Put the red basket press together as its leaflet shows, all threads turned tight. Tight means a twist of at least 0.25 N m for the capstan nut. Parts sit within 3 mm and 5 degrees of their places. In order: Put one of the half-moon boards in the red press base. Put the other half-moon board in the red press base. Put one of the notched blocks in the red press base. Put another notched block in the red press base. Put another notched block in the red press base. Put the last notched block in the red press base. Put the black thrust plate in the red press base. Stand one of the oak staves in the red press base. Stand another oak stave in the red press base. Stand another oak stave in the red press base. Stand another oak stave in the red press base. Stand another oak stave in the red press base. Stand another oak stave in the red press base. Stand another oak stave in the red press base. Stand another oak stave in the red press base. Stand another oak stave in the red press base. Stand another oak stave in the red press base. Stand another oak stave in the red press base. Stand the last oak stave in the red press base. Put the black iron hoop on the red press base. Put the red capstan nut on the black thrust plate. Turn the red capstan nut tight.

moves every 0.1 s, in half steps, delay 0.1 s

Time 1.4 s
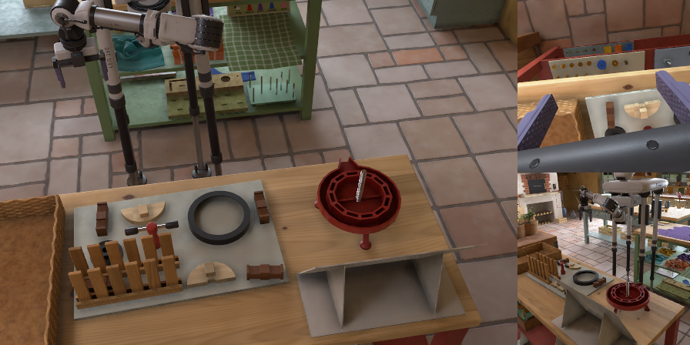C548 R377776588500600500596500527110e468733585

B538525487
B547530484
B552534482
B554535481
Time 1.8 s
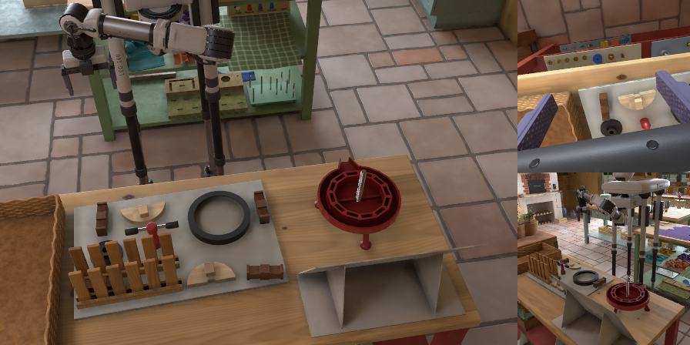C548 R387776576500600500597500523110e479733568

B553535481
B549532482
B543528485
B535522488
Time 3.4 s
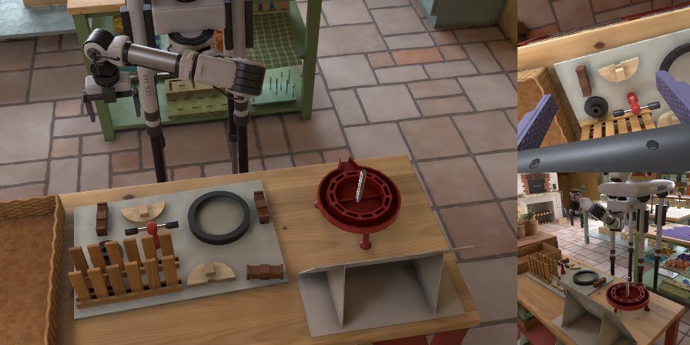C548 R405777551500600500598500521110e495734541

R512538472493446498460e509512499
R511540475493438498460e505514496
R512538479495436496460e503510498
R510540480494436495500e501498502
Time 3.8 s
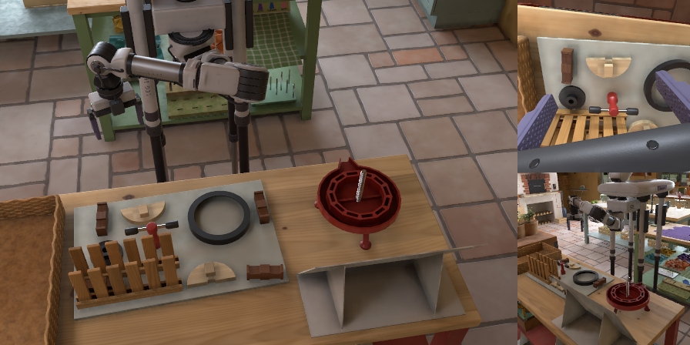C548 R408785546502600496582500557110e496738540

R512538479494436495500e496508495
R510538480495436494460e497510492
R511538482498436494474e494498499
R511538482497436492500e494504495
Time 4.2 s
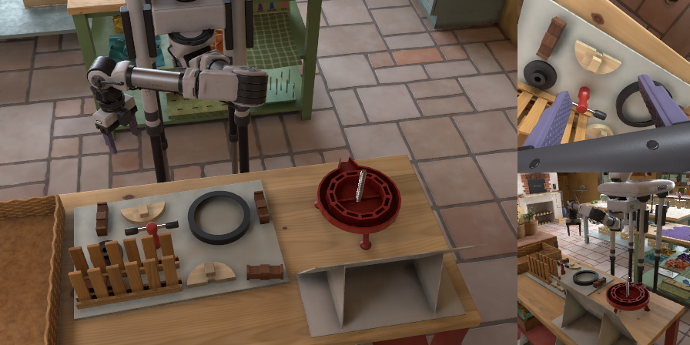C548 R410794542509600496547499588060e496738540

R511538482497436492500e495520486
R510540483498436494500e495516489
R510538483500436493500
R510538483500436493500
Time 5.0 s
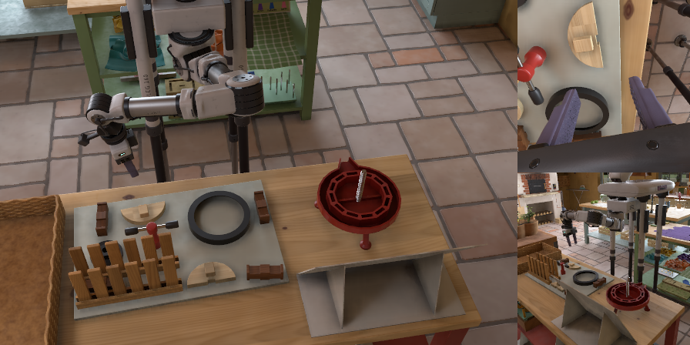C548 R414810535518598509457499590056e494745536

R507538485504436495500
R507538485504436495500
R507538485505436494500
R505538484506436495500
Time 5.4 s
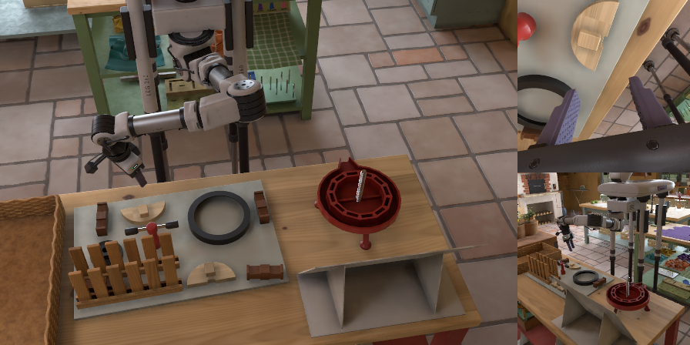C548 R416818531515597521421500561056e496748536

R505540484506436498500
R505540486506436498500
R502540486506436498500
R503540483506438498500
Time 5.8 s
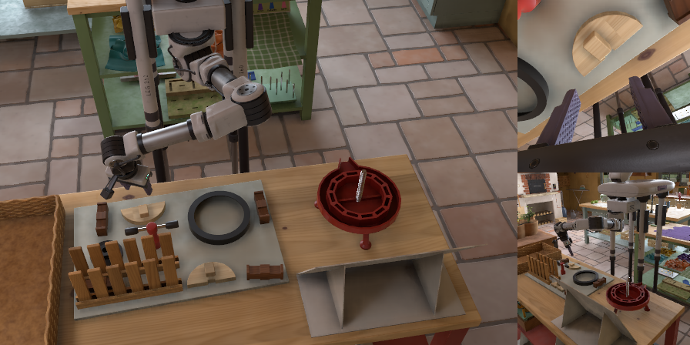C548 R417827528505595530402500518056e499751537

R504542482506440501500
R504548485506452501500
R504548485503468500500
R502532489500484500500
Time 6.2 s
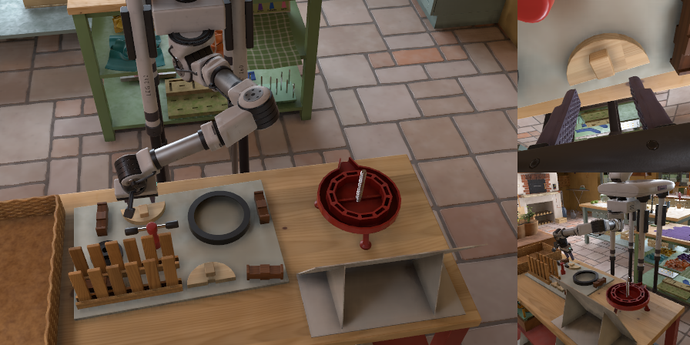C548 R418837525493594534402500479056e503756538

R502512496500494500500
R500500500
hold
hold
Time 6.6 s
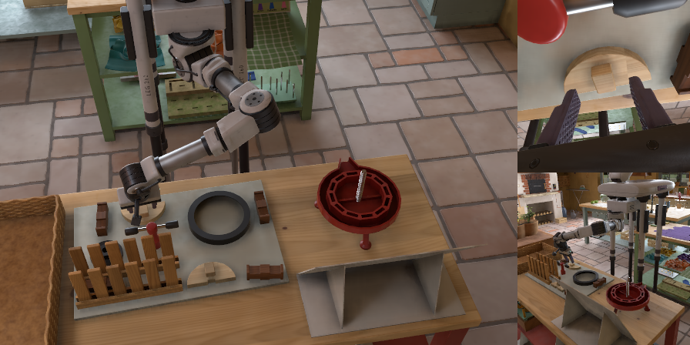C548 R418839524491594534403500475056e503757538

hold
R498518507497500500500
R497536512
R496544515e501528494
R497540512498500501460
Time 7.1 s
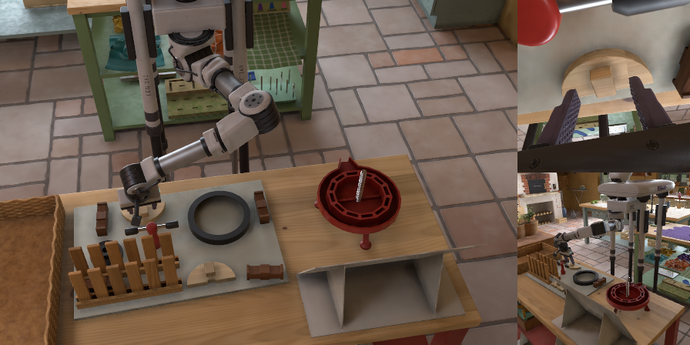C548 R417844525492594533403500475056e503760537

R497526510498500501460
R499508506500500500460
R500500500500500500460
R500500500500500500464
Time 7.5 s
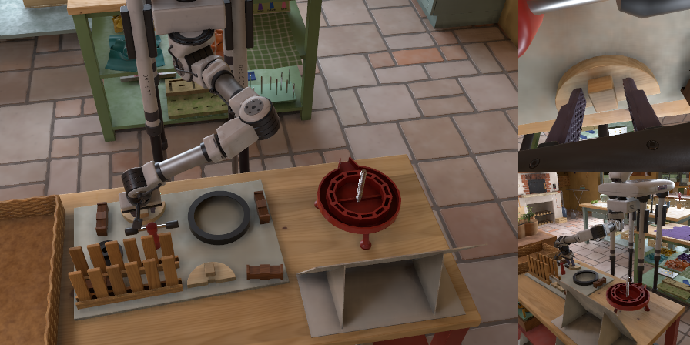C548 R417848527491594533403500475028e503762537

R500500500
R502496499
R504474499
R514448499
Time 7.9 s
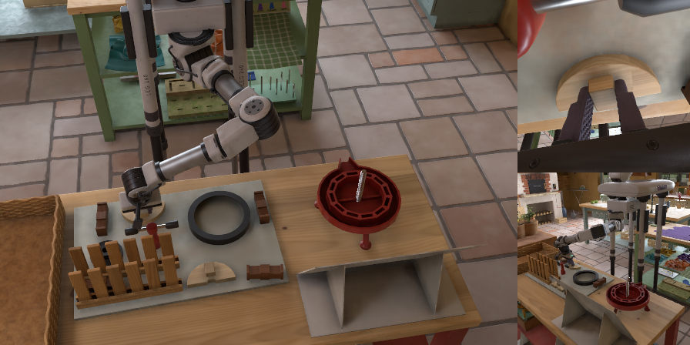C548 R417846527491594533403500475025e503761537

R546430499
R580424498
R605430498500502500500
R616440497
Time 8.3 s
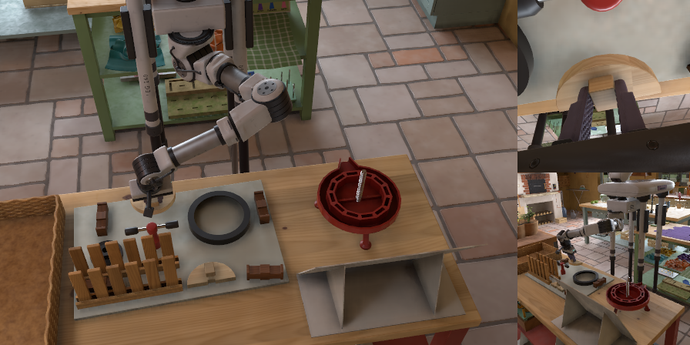C548 R432831526491594532403499475025e515751549

R624448496502502499500
R626452497502502499500
R628454496
R627456494502504499500
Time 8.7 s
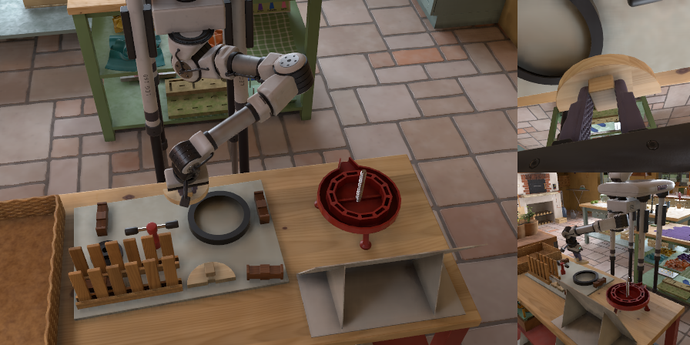C548 R458821525491594532403499476025e528746568

R627456494
R627456494e530494572
R628454496500502500500e524494567
R627456494
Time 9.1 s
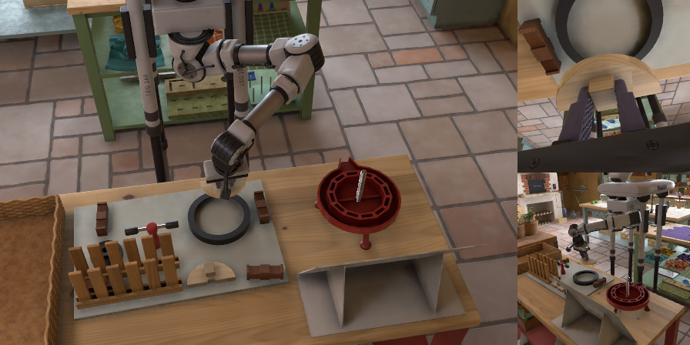C548 R485811524492594533402499478025e535744583

R627456494
R627456494500504497500
R628454493
R628454493
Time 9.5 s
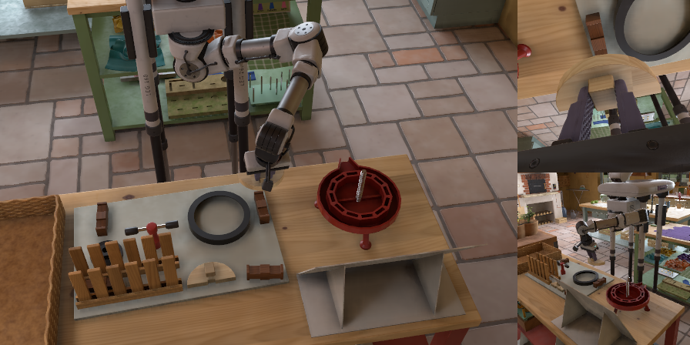C548 R512802523493594533402500480025e537742592

R628454493500502500500
R628456493
R628456493499504498500
R628456493
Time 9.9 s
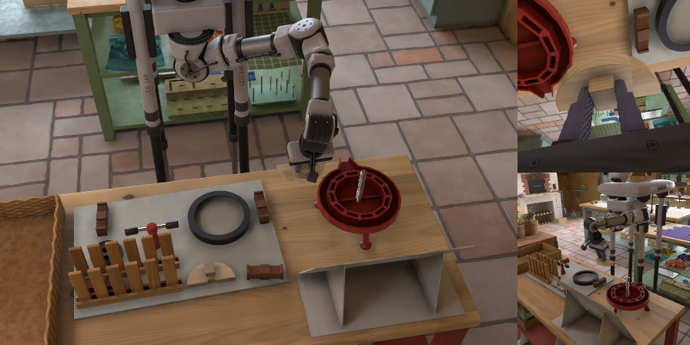C548 R539792522493594533402499481025e536741593

R631462493
R630476492502502499500
R618506493
R601540493500504497500
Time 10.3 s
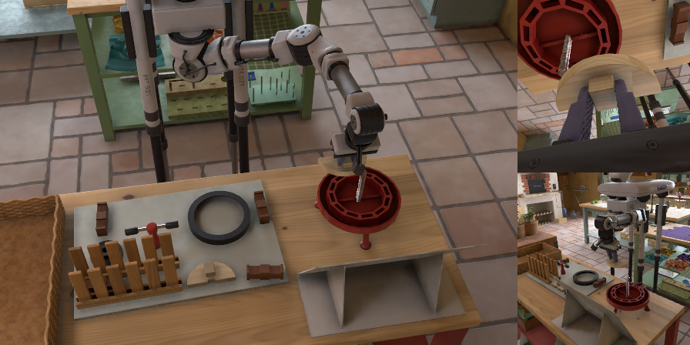C548 R566788521492594533402498482025e535743584

R575578495
R551608495
R525626494
R511624495
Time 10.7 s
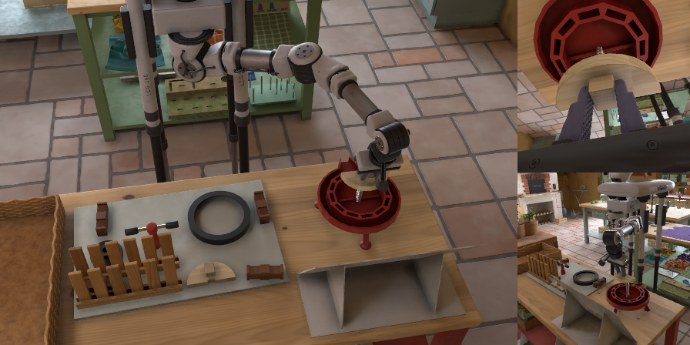C548 R577808520494594533401499483025e537754580

R502600496
R499570498
R499536498
R499514498
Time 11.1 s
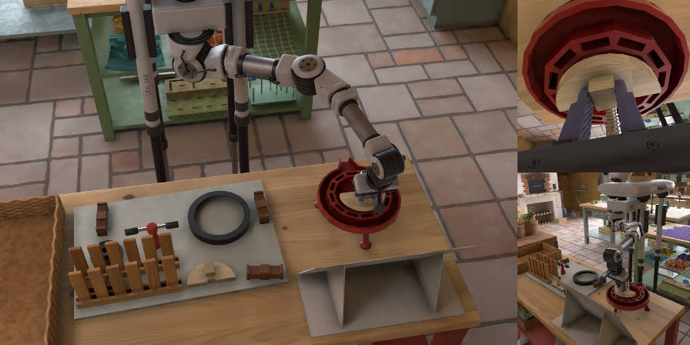C548 R578824520494594533401500484025e538762580

hold
hold
hold
R498500504
R499504508
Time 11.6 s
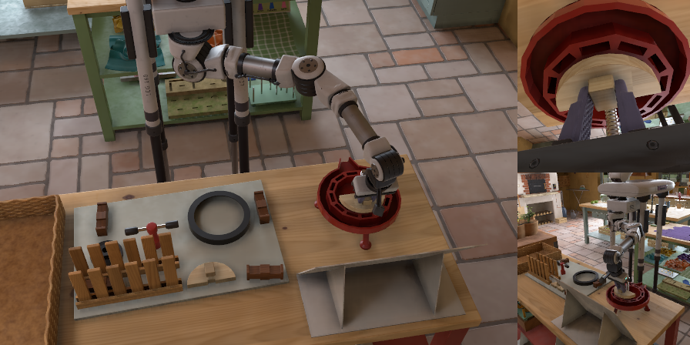C548 R577824520494594533401500484025e538762581

R498506511
R497508510
R498508507
R501510504
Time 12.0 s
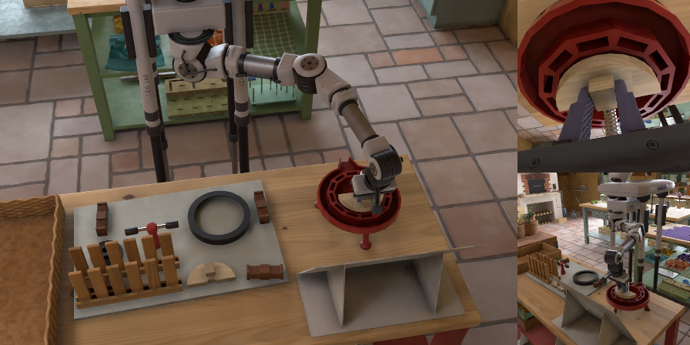C548 R577826522494594533401500484025e539762583

R501510504
R500510503
R498512501
R500512500
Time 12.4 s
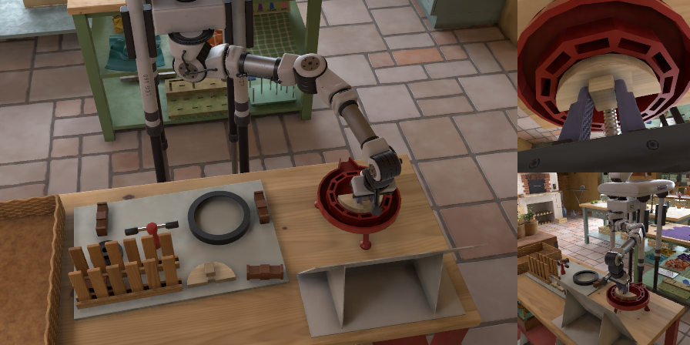C548 R577828522494594533401500484025e539763584

R500512500
R500512500
R500512500
R500510500
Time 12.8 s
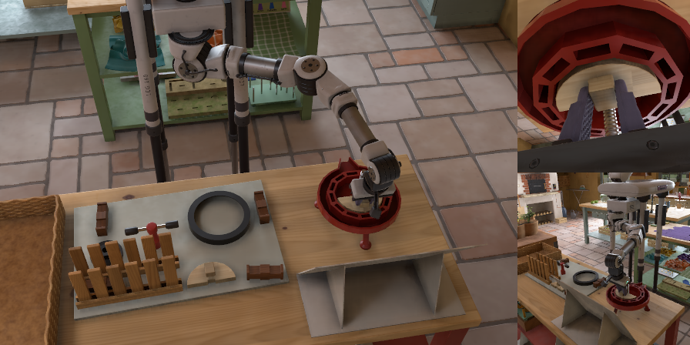C548 R577831522494594533401500484025e539765584

R500510500
R500512500
R500512500
R500510500
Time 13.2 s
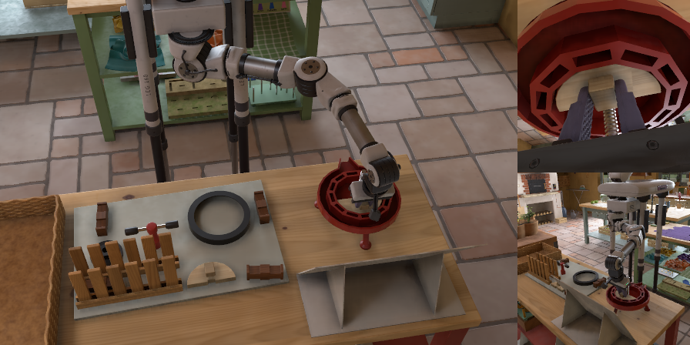C548 R577833522494594533401500484025e540766583

R500508500
hold
hold
R500502500499500498517
hold
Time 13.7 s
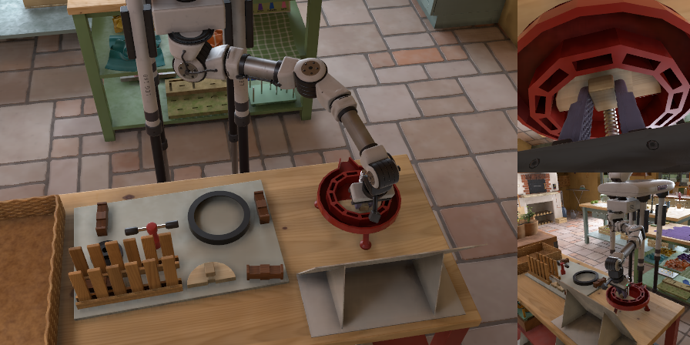C548 R577834522495594534401500484025e540766583

hold
R500502500500500500500
hold
hold
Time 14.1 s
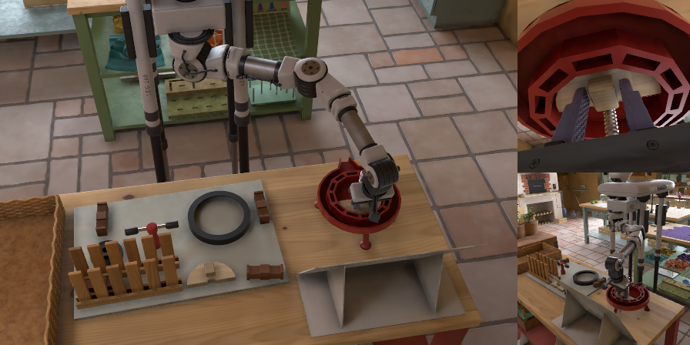C548 R577834522495594533401500484042e540767584

R502488496
R502466489
R488450484
R466446480497500500500
